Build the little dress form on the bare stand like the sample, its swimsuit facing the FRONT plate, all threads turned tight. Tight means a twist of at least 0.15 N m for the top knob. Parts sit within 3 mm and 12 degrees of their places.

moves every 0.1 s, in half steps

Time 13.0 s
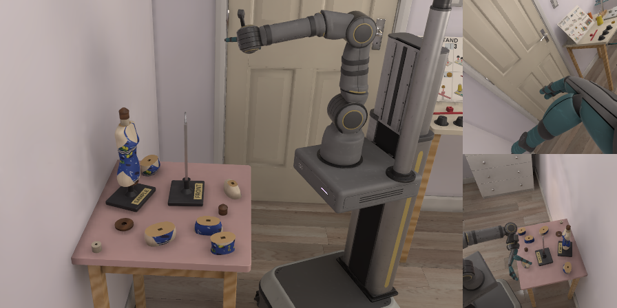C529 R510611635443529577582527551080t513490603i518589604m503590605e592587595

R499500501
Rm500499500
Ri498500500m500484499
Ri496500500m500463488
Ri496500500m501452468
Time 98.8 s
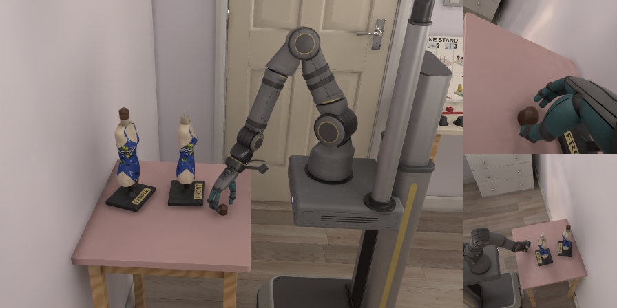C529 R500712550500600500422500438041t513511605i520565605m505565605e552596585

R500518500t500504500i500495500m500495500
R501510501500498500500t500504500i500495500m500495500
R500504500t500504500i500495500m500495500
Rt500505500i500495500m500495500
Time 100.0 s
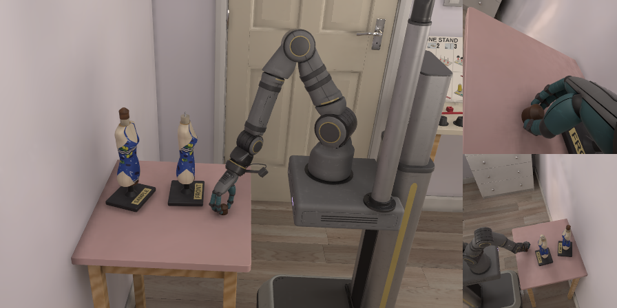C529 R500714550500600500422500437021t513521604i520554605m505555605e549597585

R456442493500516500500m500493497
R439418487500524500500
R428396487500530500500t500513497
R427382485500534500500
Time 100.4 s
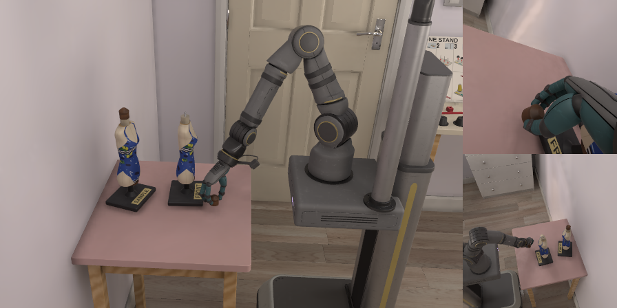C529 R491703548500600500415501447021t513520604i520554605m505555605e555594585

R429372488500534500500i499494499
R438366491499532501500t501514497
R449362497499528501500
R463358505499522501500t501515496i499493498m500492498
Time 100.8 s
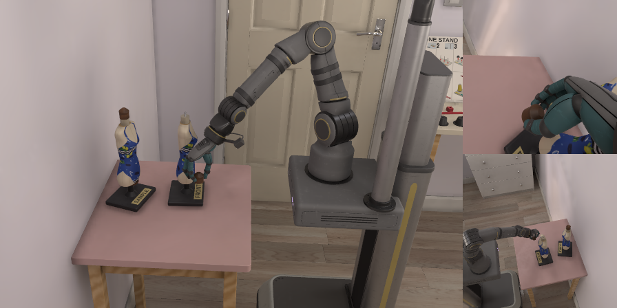C529 R481681546500600500407500463021t513521605i520554605m505555605e563592587

R474358517500516500500t501517495i499492497m500492497
R484358530e541502538
R488362545e535512555
R488366562e525518562
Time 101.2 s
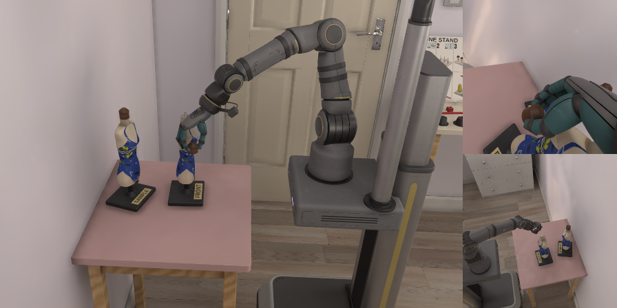C529 R477658550500600500405500470020t513521604i520553605m506555605e570591592

R485378579e518518555
R478396592500504500500
R471426596500506500500
R468458590500510500500
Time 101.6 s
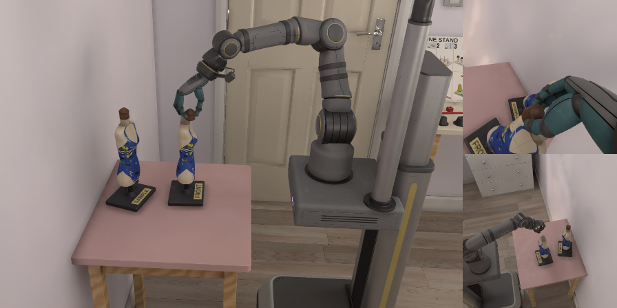C529 R474640564500600500404500472020t513521604i520553605m506555605e572594600

R473484569
R481496541500506500500
hold
hold
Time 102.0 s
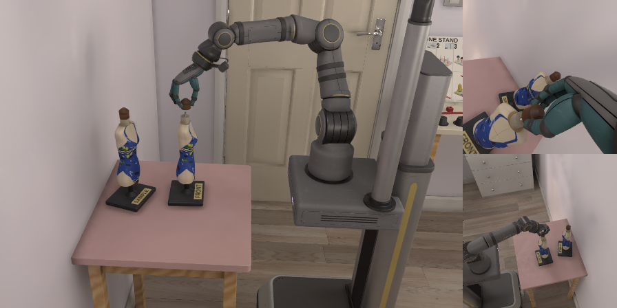C529 R471638573500600500403500475020t513521604i520553605m506555605e571595602

hold
hold
R500502500501500501500
R499506499507500504500
R499508499508500506500
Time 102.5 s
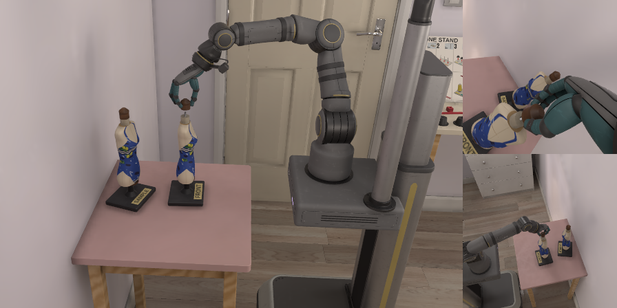C529 R470639573499600502403499475020t513521604i520553605m506555605e571595601

R499512499
R499512499
R500514500
R499514501
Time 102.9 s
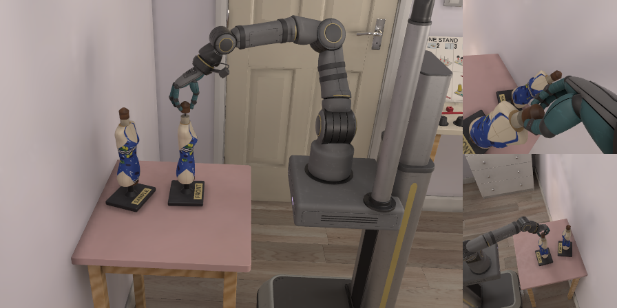C529 R470641572497600504403498475020t513521604i520553605m506555605e572594600

R499514501
R499514501
R500514500
R500510500
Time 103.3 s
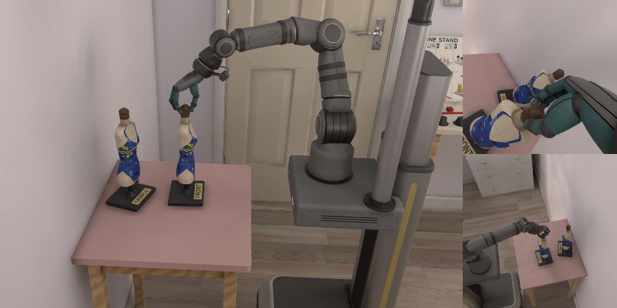C529 R470643572497600504403498475020t513521604i520553605m506555605e572594600

hold
hold
R499492501
R499482501
R499472501
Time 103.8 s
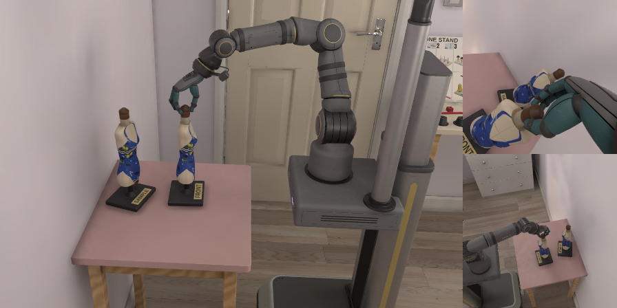C529 R470643572498600504403499475021t513521604i521554605m506555605e572594600

R500466500
R500468500
hold
hold
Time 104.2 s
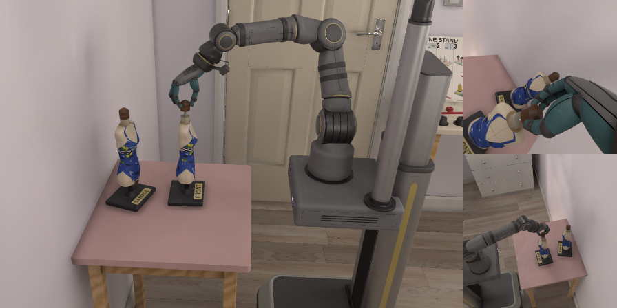C529 R470638572497600504403498475021t513521604i521554605m506555605e572594600

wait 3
R499498501497500500500
R499500501
R499504501
R500510500
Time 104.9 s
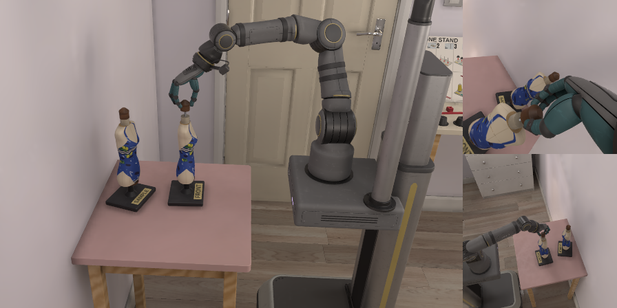C529 R470639572497600503403498475021t513521604i521554605m506555605e572594601

R500512500
R500514500
R499514501
R499514501
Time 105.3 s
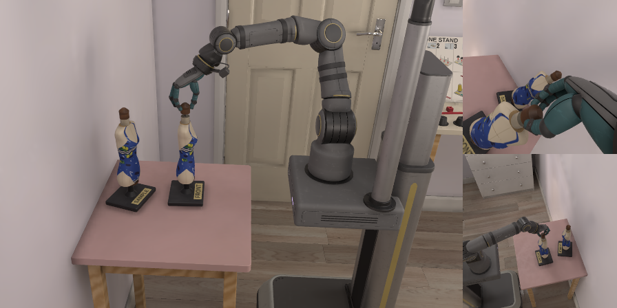C529 R470641572497600503403498475021t513521604i521554605m506555605e572594601

R500514500
R500512500i498492498m499490496
hold
R499500501
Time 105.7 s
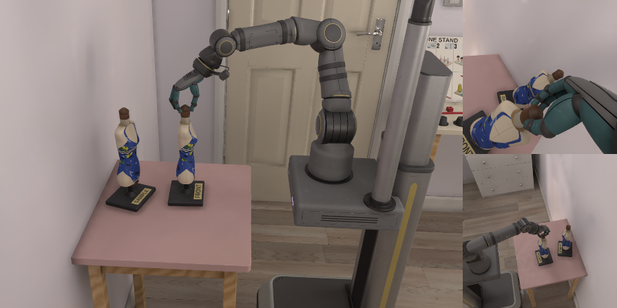C529 R470642572497600503403498475021t513521604i520554605m505555605e572595601

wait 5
R500490503
R500480503
R500472503
R501466501499500501500
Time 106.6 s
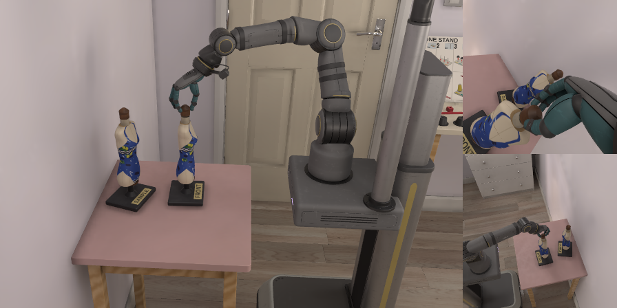C529 R470641573498600503403498475022t513520604i520554606m505556606e572595601

R500468500
Rt501510497m500494498
Rt500502500i500498500m500499501
Rt499488504i501505502m501505503
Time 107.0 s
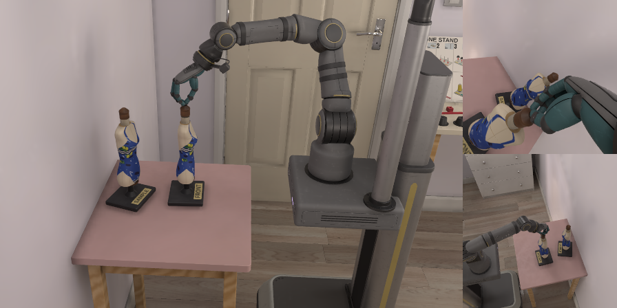C529 R470637573497600502403497475000t514536600i519546603m505546602e572594601

Rt499494504i501501502m501500503
Rt499496503i501499501
Rt499502501m500496500
Rt500504500i500495500m500495500
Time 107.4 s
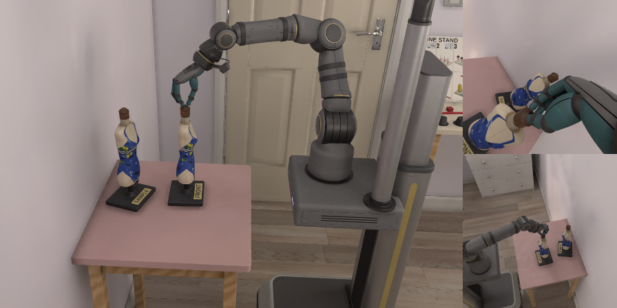C529 R470637573497600502403497475004t513530604i520546605m506547605e572594601

R499496501t500505500i500496500m500499500
R496484501501500496500i500496500
R491474503503500492500t500504500
R486482503506500486500t500502499m499497499
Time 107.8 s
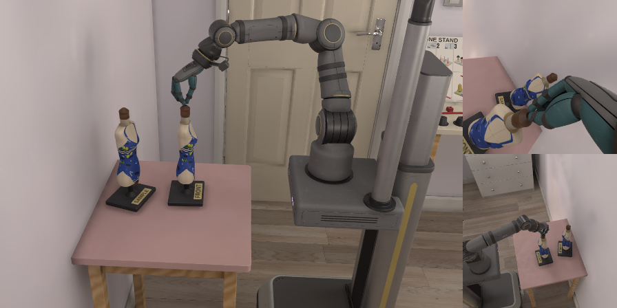C529 R470636573499600503403499475000t513534604i520543605m506545605e571594600

R486498503506500486500t501508497i499496498m499494498
R489506503t501514494i498493497m499491496
R494506503503500494500t502515494i497492497
Rt501505498i499497499m500498499
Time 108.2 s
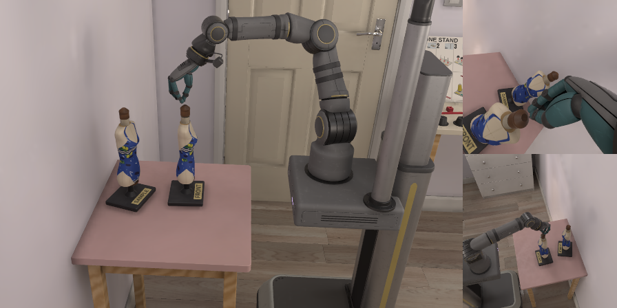C529 R468635573505600505403506475000t513537603i520542605m505541604e566595599

Rt501500500i499499500m500500501
Rt501500500m500499500
Rt500501500m500499500
Rt500499500i500501500m500502500
Rt500489501i502511501m500512501
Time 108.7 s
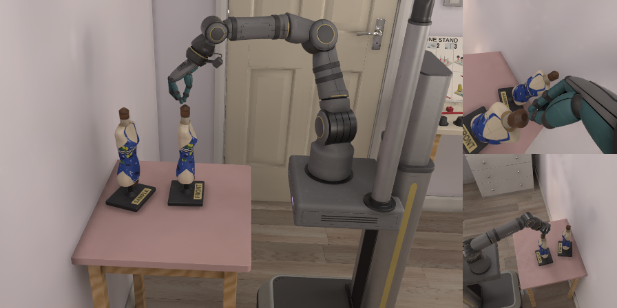C529 R468635573505600506403507475000t513535604i520543606m505543605e566595599

Rt500480501i502519501m501522501
R500500500500498500500t500479500i501522499m500518500
Rt500485500i499516499m500515500
hold
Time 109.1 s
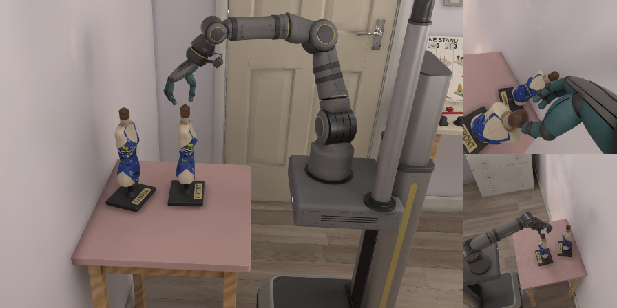C529 R468636573505600506404507474037t513514605i521565605m505564606e566595599

Rm500504500
hold
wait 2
R506506500494500506500
R513514499491500508500
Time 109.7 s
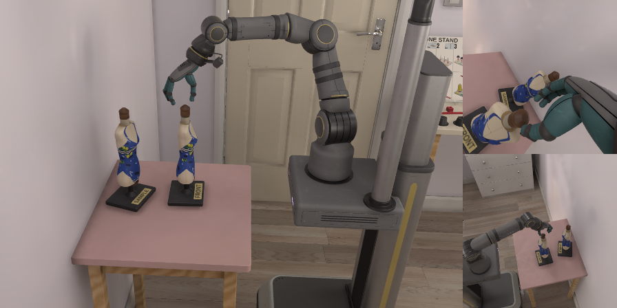C529 R468636573505600505404506474042t513512605i520567605m506566606e566595599

R514524500490500510500
R511530497493500507500
R504534499
R503532500497500503500
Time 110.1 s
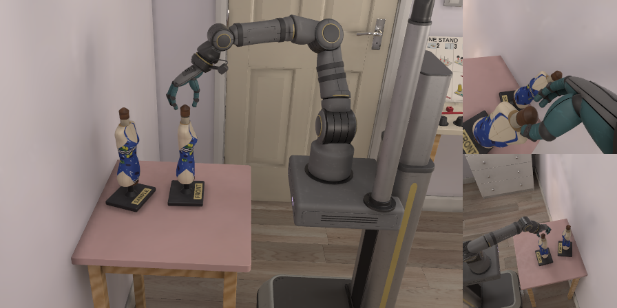C529 R470640573500600501403500474042t513512605i520567605m506566606e571595601

R501524501
hold
hold
hold
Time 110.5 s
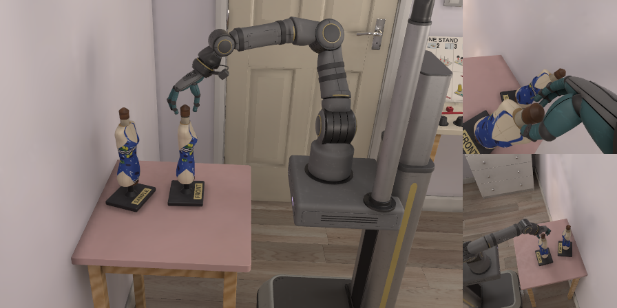C529 R471643573499600500403499474042t513512605i520567605m506566606e571595602

hold
Rt500506500i500495500m500494500
R497500500
R497500500499502499500t500506500i500495500m500494500
Rt500505500i500495500m500494500
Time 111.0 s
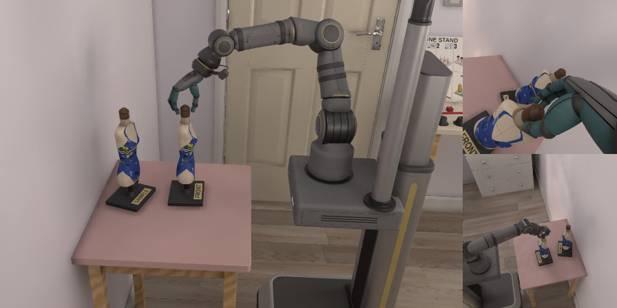C529 R470643573500600500403500475030t513518605i520562605m505560606e571595602

Rt500505500i500495500m500494500
R500500500500502500500t500505500i500495500m500494500
Rt500502500i500494500m500494500
R500500500501504499500t500500499i500494500m500499500
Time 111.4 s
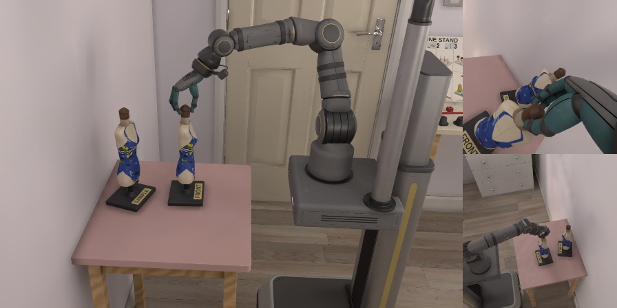C529 R470643572500600500403500476023t513520605i520556606m506556607e571595601

Ri500494500m500500499
R500500500500506500500t500505499i500499499m500496498
R500500503500522500500t501511498i499498498m500493497
R500502503500544500500t501515497i499496498m499491497
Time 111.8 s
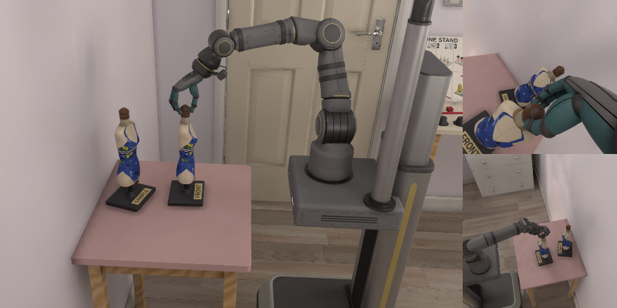C529 R470643572500600500402500482021t513521604i520555605m506556606e572594599

R500502500500580500500t501512498
R499502501500612500500i499495499
R499502501500636500500
R500502503501644499500t500512497i499494498m500491497
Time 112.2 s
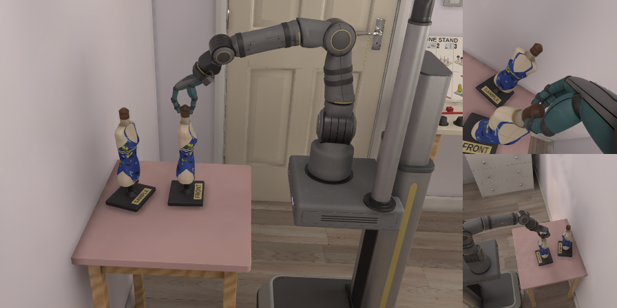C529 R470643573501600499409501542020t514522605i520555605m505556606e573588576

R500500503503648500500i499493498e438542289
R500500503501648501500
R499502501501648501500
R500504500500644500500
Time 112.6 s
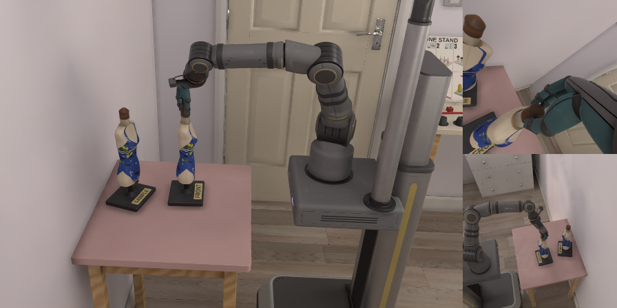C529 R470643573499600499471500596020t513522605i520554605m505555606e562596544

R500504500501624499500
R503504500501598499500
R503504500500562497500
hold
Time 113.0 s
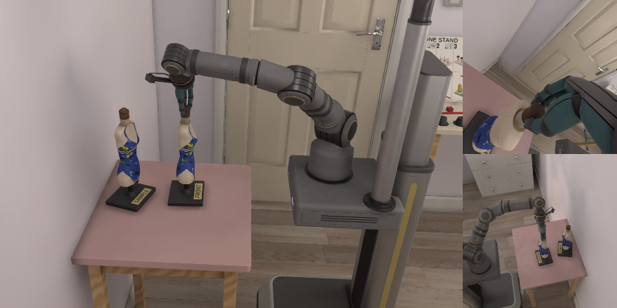C529 R470644573500600500524500597020t513522605i520554605m505555606e544609539

hold
hold
hold
R500500500500500500500
hold
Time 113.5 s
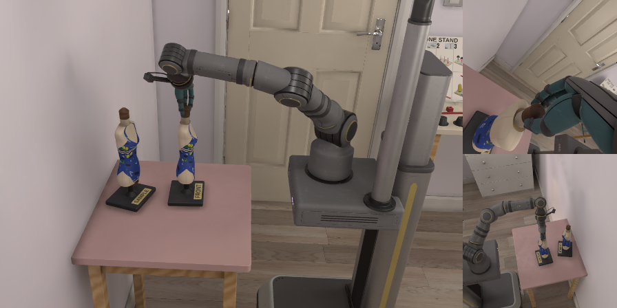C529 R470644573500600500527500596020t513522605i520554605m505555606e543611539

hold
R501500501
R499500501500500500500
hold
hold
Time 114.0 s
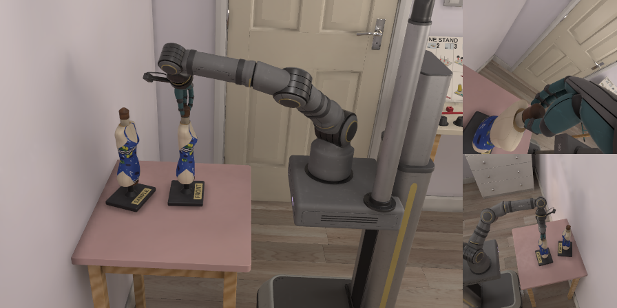C529 R470644573500600500528500596020t513522605i520554605m505555606e542611540

hold
R500500500i499495499m500492498
R503500500500496500500t500506499i500498500m500496499
R503500500500494500500t500499500i500501500m500500499
R503500500m500501500
R503500500500492500500t500498500i500501500m500502500
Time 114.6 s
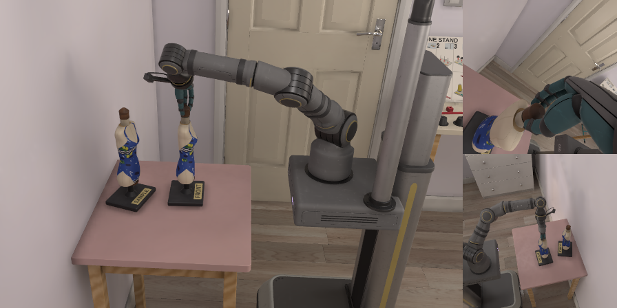C529 R470644573500600500527500596023t513520605i520555605m505557606e543611539

R501498499500476500500t500498500i500502500m500502500
R501496499499452501500t500497500i500503500m500503500
R500496500499416501500t500495500i500507500m500505500
R500496503500386500500t500497500i499507500e612418528
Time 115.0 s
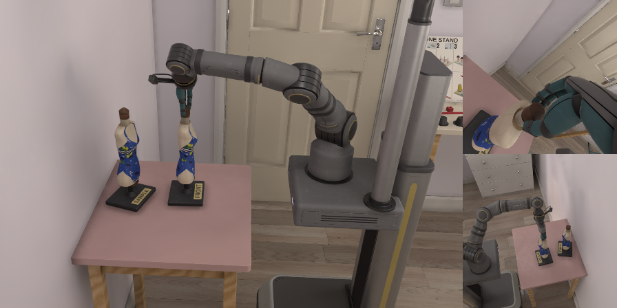C529 R470643572500600500505500600029t513518605i521559605m506560606e550606538

R500496503500364500500i499504500
R501500501500358500500
R500502500500370500500i500499500
R500504500500388500500e564446648
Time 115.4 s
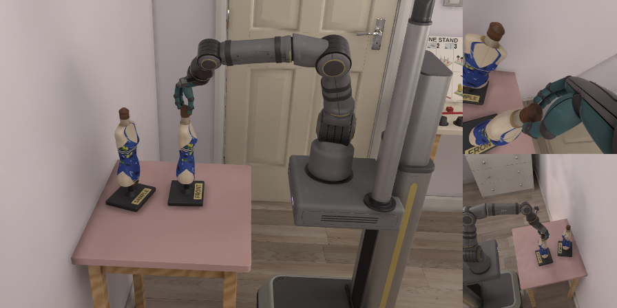C529 R471643573500600500434500576034t513516605i520563605m506563606e568592551

R497506500500400500500
R497506500500392500500e523490702
R497504500500376500500
R499498501499364501500
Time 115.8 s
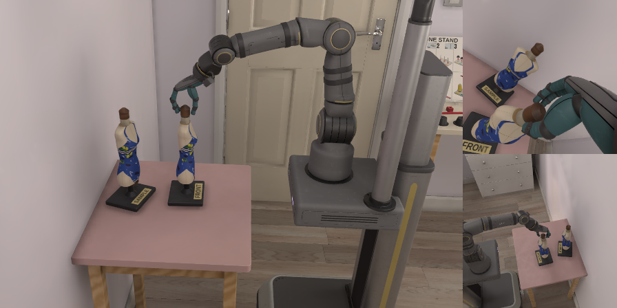C529 R471644572501600500403501523034t513516605i520562605m506563606e573588582

R499496501499356501500
R499500504499354501500
R499502504499352501500
R500504503497352500500
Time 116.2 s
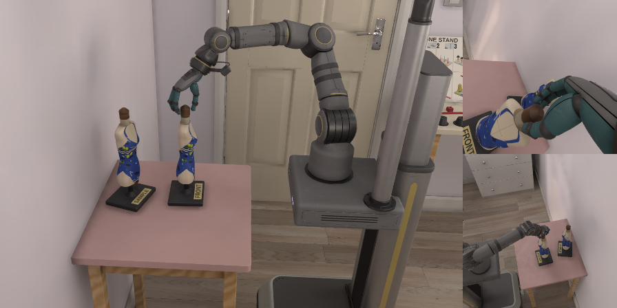C529 R471643572500600501416500445034t513516605i520562605m506563606e565604612

R499504501499352499500
R499504501500352500500
R500504500500354500500
R500502500500370500500
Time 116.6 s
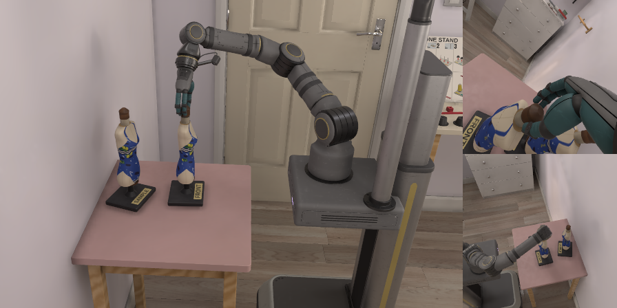C529 R471643573500600500484500401034t513516605i520562605m506563606e544620615

R501502499499394499500
R501498499500430500500
R503498500
hold
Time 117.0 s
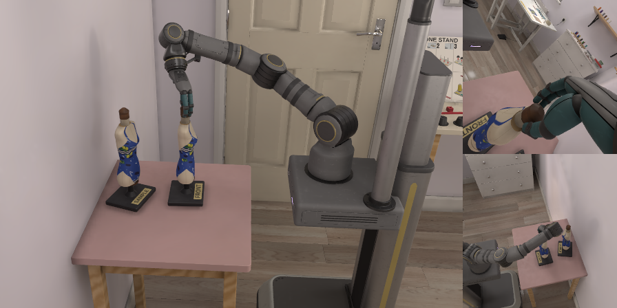C529 R471644572500600500532500405034t513516605i520562605m506563606e532624604

hold
hold
R499498501500500500500
hold
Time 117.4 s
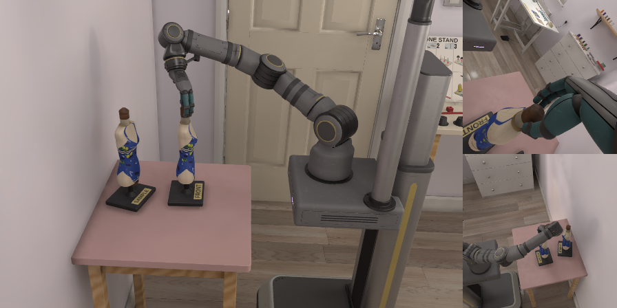C529 R471643572500600500534500406034t513516605i520562605m506563606e532624604

Rt500505500i500495500m500494500
R500498503t500506500
R500496503500502500500t500506500i500495500m500494500
Rt500503500i500495500m500493499
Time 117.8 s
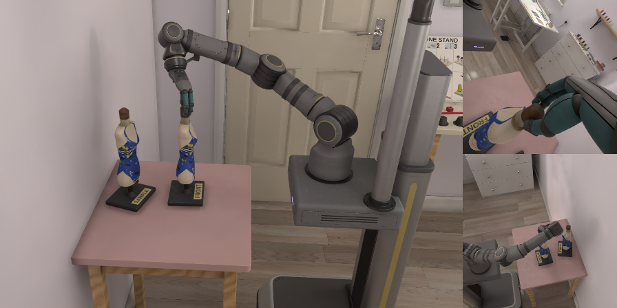C529 R471643573500600500534500406025t513520605i520558605m506557606e532624604

Rt500500499i500495500m500494499
R500498500500502500500i500494500m500498499
Rt500507499i500499500m500497499
R500500503500502500500t501512498i499498499m499496498
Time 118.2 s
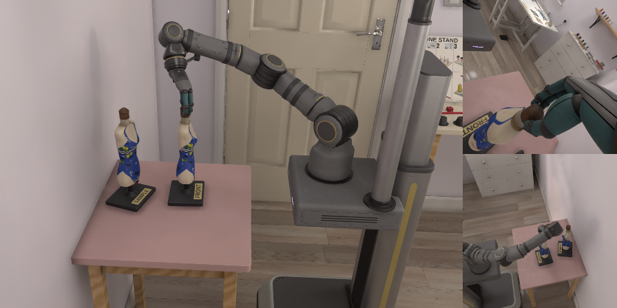C529 R471643573500600500532500405023t513520605i520555606m506556606e532624604

R500500503500510500500t501516496i499496498m499493497
R500500500500528500500t501514497i499494498e521500530
R500500500500556500500m500492497
R500502500500592500500t501513497
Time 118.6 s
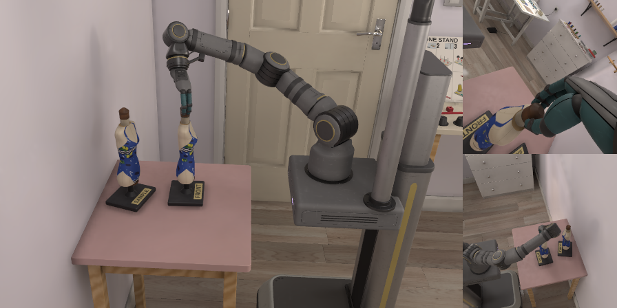C529 R471643573500600500514500401021t513522605i520555605m505556606e535624608

R500502500500620500500
R500502500500638500500e631436556
R500502500499646501500
R500502500499648501500
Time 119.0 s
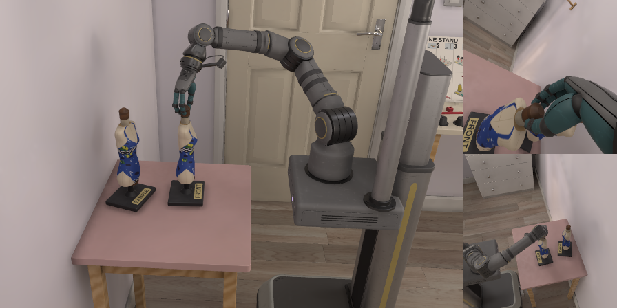C529 R471643573500600501442501419021t513522605i520555605m506556606e554614617

R500502500499648501500
R500502500497648500500
R499502501499648501500
R499502501499648501500e544412300
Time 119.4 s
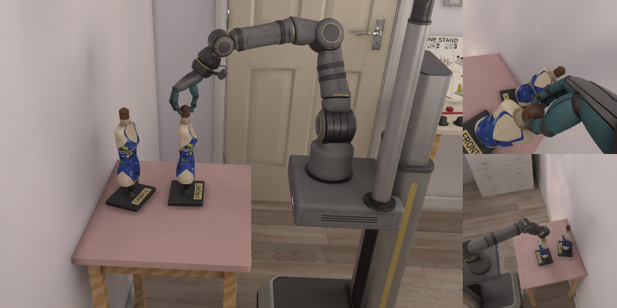C529 R471643573501600500401501488021t512522605i520555605m506556606e571594601

R499502501501646501500
R500500503500646500500
R500500503501644501500e461516264
R500500503501646501500
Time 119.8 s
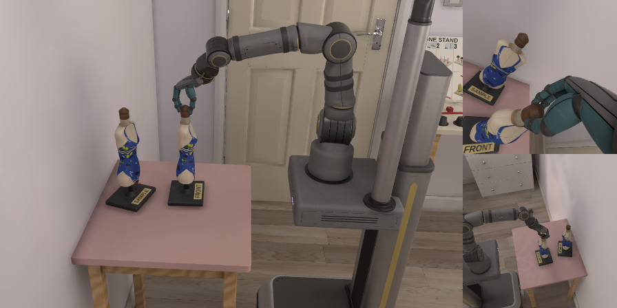C529 R471643573500600499423501564021t513522605i520556605m506556606e572588564

R499502501503646500500
R499502501501646499500e382592377
R499502501501640499500
R499502501500620500500
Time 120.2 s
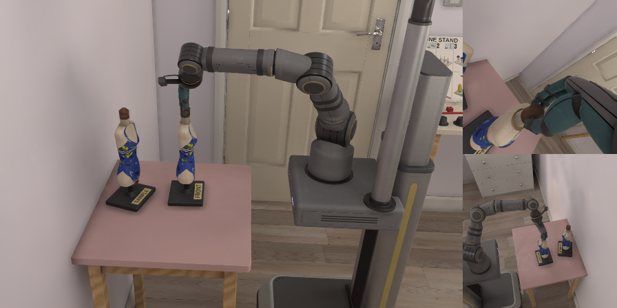C529 R470643573500600500485500599021t513522605i520555605m506556606e555601540

R501502501500592500500
R501502501500554500500
hold
hold
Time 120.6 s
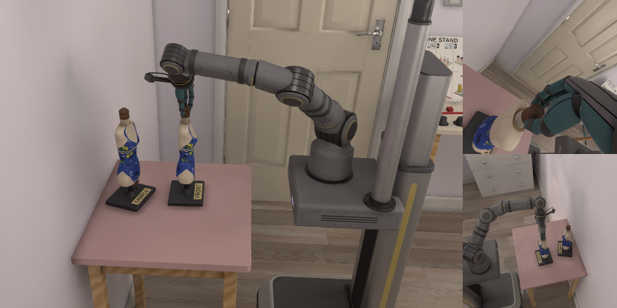C529 R470644573500600500526500596020t513522605i520555605m506555605e543610539

hold
hold
R500500503500500500500
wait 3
Rt501511498i499496499m500495499
R500500500499496499500t500504500i500499500m500498500
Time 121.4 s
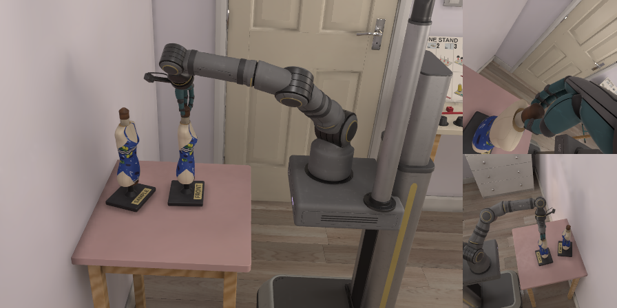C529 R470644573500600501527500596021t513521605i520554605m506555605e543610539

Rt500499500i500501500m500501500
R500498500499492499500t500499500i500502500
R500496500499476501500t500498500i500502500m500502500
R500494500499452501500t500498500i500503500m500503500
